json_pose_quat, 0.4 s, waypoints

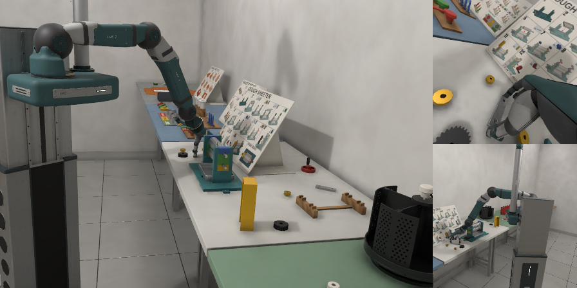R 135 653 865, -7 3 -100, 24 97 1, 48, tips 15 2 124, 15 86 126, 7 44 66. Base. Camera 1283 -674 1389, -61 75 -26, 76 64 6
{"arm": {"position": [0.135, 0.653, 0.865], "rotation": [0.038, -0.121, -0.992, -0.010], "gripper": 0.048, "thumb": [0.015, 0.002, 0.124], "index": [0.015, 0.086, 0.126], "middle": [0.007, 0.044, 0.066]}, "base": [0.000, 0.000, 0.000]}

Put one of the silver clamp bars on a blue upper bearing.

{"arm": {"position": [0.136, 0.653, 0.930], "rotation": [0.038, -0.121, -0.992, -0.013], "gripper": 0.033, "thumb": [0.015, 0.015, 0.125], "index": [0.016, 0.076, 0.125], "middle": [0.007, 0.044, 0.063]}}
